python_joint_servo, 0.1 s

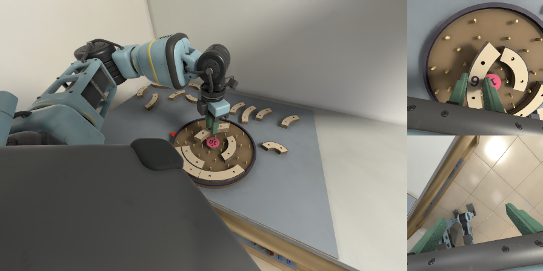R joints 153 74 -90 129 -68 105 -112, 376 -327 181, 0 0 -100, -17 -99 0, 110. L joints 134 69 -92 123 -84 93 44, 439 318 80, 1 0 -100, -18 -98 0, 28. Torso joints 267. Base. Head 52 47. Camera 204 63 407, 42 54 -73, 79 -62 0
right.servo_j([2.662, 1.284, -1.574, 2.245, -1.179, 1.828, -1.960])
right.gripper.move(0.110)
left.servo_j([2.343, 1.200, -1.598, 2.149, -1.471, 1.624, 0.768])
left.gripper.move(0.028)
torso.move(0.267)
base.move(0.000, 0.000, 0.000)
head.move(0.908, 0.819)

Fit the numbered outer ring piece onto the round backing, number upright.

left.servo_j([2.340, 1.349, -1.584, 2.243, -1.466, 1.650, 1.012])
left.gripper.move(0.025)
